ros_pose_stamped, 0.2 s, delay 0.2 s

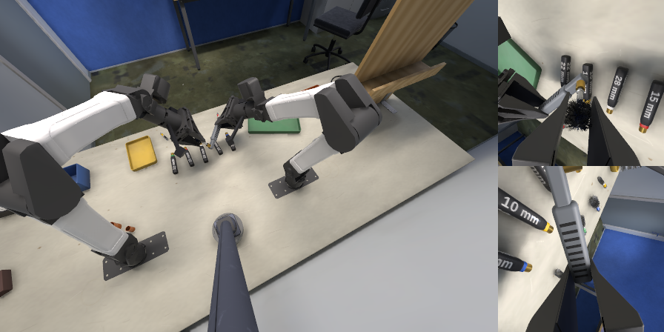R 367 -118 100, 64 55 -54, 22 54 81, 21. L 300 -24 124, -1 -56 -83, 13 82 -56, 27. Camera -102 -28 626, 42 -20 -88, -43 -90 0
right_pose: {position: {x: 0.3673, y: -0.1181, z: 0.1004}, orientation: {x: 0.258, y: 0.838, z: 0.407, w: 0.258}}
right_gripper: {position: 0.0211}
left_pose: {position: {x: 0.2996, y: -0.0244, z: 0.1241}, orientation: {x: 0.064, y: 0.953, z: -0.295, w: 0.016}}
left_gripper: {position: 0.0274}

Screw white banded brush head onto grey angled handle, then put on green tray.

right_pose: {position: {x: 0.3682, y: -0.1193, z: 0.1007}, orientation: {x: 0.260, y: 0.837, z: 0.407, w: 0.258}}
right_gripper: {position: 0.0162}
left_pose: {position: {x: 0.3048, y: -0.0202, z: 0.1199}, orientation: {x: 0.414, y: 0.840, z: -0.328, w: 0.122}}
left_gripper: {position: 0.0255}
